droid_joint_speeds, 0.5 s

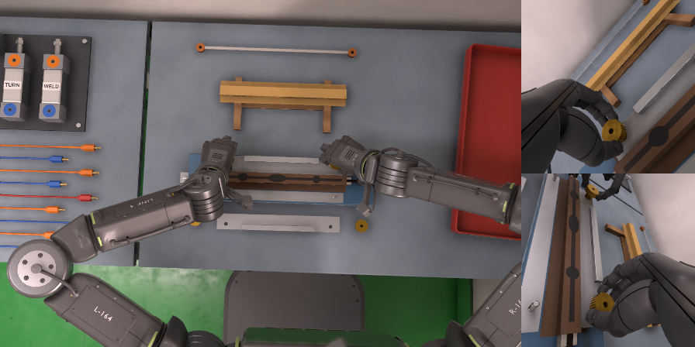R joints 121 35 -129 120 84 -28 31, 454 -42 68, -1 -2 -100, 55 83 -2, 21, tips 19 23 104, 21 56 105, 4 57 105, -8 35 47, -19 34 43. L joints 112 62 -117 133 56 -62 73, 455 187 68, -1 0 -100, -99 15 1, 21, tips 10 -23 104, 20 -56 105, 6 -57 105, -8 -36 47, -18 -36 43. Torso joints 599. Base. Camera 300 108 1240, 11 1 -99, 3 -100 0

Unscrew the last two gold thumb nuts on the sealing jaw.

[-0.71, -0.12, 0.81, -0.78, 1.15, -1.25, -2.70, 0.97, 0.003, 0.060, -0.027, -0.005, -0.029, -0.011, 0.001, -0.027, -0.012, 0.000, -0.001, 0.000, 0.001, 0.001, 0.000, 0.44, -0.77, -0.50, -0.20, 0.53, -0.40, 1.58, 0.94, 0.008, -0.034, -0.022, -0.002, 0.020, -0.009, -0.003, 0.020, -0.010, 0.000, 0.000, 0.000, 0.000, 0.000, 0.000, 0.002, 0.000, 0.000, 0.000]
